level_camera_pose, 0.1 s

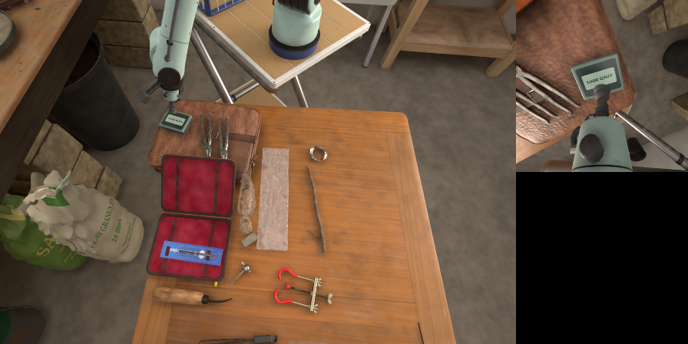R -260 628 502, -20 97 -16, -92 -13 38, 40. Camera 757, 0 90 43, 100 0 0
R435657375480597484408487538040

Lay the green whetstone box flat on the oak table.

R434661374488599490407492537000
